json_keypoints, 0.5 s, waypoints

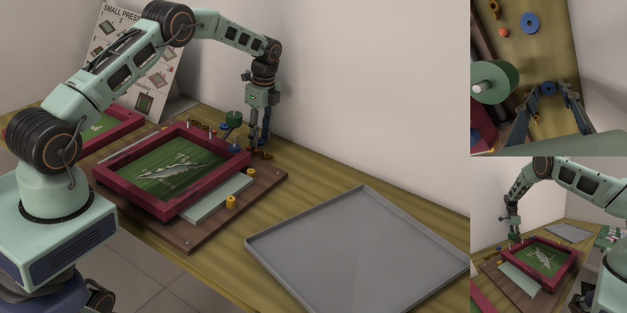R 679 -58 826, 0 0 -100, 100 -1 0, 47. Base. Camera -386 -770 1621, 66 50 -56, 62 -79 3
{"arm": {"points": [678.3, -58.0, 945.8, 645.1, -57.6, 825.6, 712.5, -58.5, 825.9]}, "base": [0.0, 0.0, 0.000]}

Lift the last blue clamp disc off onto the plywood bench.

{"arm": {"points": [668.4, -59.6, 1057.5, 635.1, -59.1, 937.3, 702.5, -60.1, 937.6]}, "base": [-0.2, 0.2, 0.000]}
